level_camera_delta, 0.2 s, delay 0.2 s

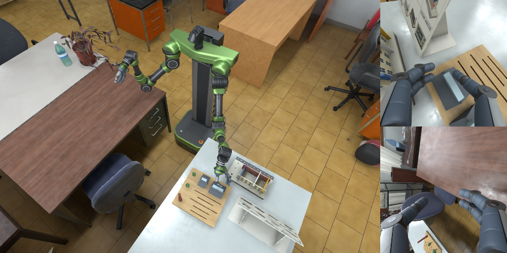R -585 1229 1244, -46 71 -54, 11 65 75, 60, tips 0 -39 145, 12 38 146, -12 38 146. L 228 1500 498, 29 73 -62, -89 -4 -45, 34, tips 0 26 146, 12 -25 147, -12 -25 146. Base. Camera 2386, -1 84 55, 100 1 0

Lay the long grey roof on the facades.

R500500500500500500501t500500500i500500500m500500500 L468522501512462505500t500500500i500500500m500500500 B500500500
